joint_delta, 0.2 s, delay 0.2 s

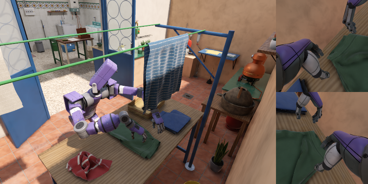R joints 124 28 -72 84 72 -73 23, 646 -40 112, 0 0 -100, 85 52 0, 60, tips 15 9 125, 21 84 125, 4 85 125, -13 85 122. L joints 123 36 -72 79 70 -66 21, 692 132 105, 6 -3 -100, -92 38 -7, 58, tips 15 -10 125, 21 -83 126, 4 -83 125, -13 -83 121. Torso joints 261. Base. Camera 1159 -722 995, -53 68 -50, 77 63 4

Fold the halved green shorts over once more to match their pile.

R497411495291460538468504t500498500i500502500m500502500r500502500 L511397482377472485521501t500500500i500499500m500499500r500499500 B500500500
